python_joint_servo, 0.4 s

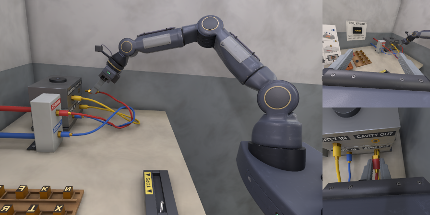R joints 39 42 25 63 -28 38 -15, 667 -479 116, 60 -1 -80, -2 -100 0, 16. L joints 37 -30 -2 142 80 68 62, 331 201 324, 80 -60 -7, -59 -80 9, 110. Torso joints 507. Base. Camera 526 350 348, -16 -93 -33, -99 14 10
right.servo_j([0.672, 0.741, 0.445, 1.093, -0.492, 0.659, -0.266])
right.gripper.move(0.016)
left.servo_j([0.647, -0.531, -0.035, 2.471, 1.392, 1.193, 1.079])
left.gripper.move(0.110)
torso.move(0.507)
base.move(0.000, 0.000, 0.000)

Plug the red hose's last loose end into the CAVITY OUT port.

right.servo_j([0.612, 0.841, 0.442, 0.906, -0.496, 0.746, -0.294])
right.gripper.move(0.000)
left.servo_j([0.647, -0.531, -0.035, 2.471, 1.391, 1.194, 1.080])
